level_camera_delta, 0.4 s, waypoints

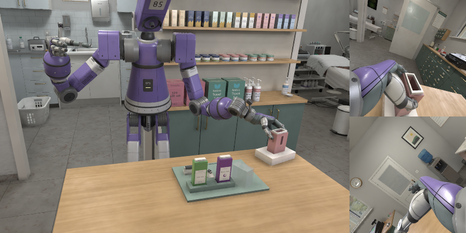R -367 105 1006, 94 4 -35, -35 -3 -94, 96, tips 15 -12 123, 21 106 124, 4 106 125, -13 107 122. L 475 477 1073, 38 55 -74, -89 0 -46, 64, tips 16 -9 124, 23 -87 125, 6 -87 125, -10 -43 56. Base. Camera 1438, 1 35 94, 100 -3 0

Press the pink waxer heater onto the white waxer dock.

R500500500 L498516501500500500485t504454488i498525497m500523495r500500500 B500500500
